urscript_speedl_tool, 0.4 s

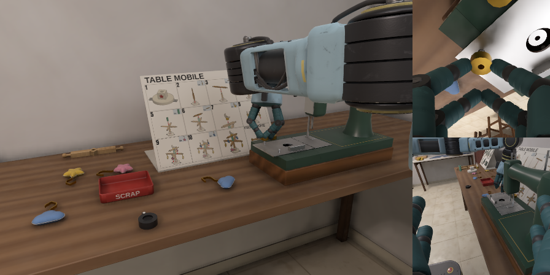R 631 105 782, -99 7 -14, -14 9 99, 112, tips 19 -66 131, 19 66 131, -19 66 131, -19 -66 131. L 157 261 804, -9 97 -24, 94 0 -35, 17, tips 18 16 131, 19 -17 131, -19 -6 127, -19 7 127. Camera 370, -1 31 95, 100 2 0

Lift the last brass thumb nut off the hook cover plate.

speedl(in_tool([0.000, 0.000, 0.000, 0.00, 0.00, 0.00]), a=5) # right
rq_move(0) # right
set_thumb([0.000, 0.000, 0.000]) # right
set_index([0.000, 0.000, 0.000]) # right
set_middle([0.000, 0.000, 0.000]) # right
set_ring([0.000, 0.000, 0.000]) # right
speedl(in_tool([0.011, -0.030, -0.010, 0.53, 0.01, 1.96]), a=5) # left
rq_move(250) # left
set_thumb([0.000, -0.003, -0.003]) # left
set_index([0.000, 0.003, -0.003]) # left
set_middle([0.000, 0.000, -0.001]) # left
set_ring([0.000, 0.000, -0.001]) # left
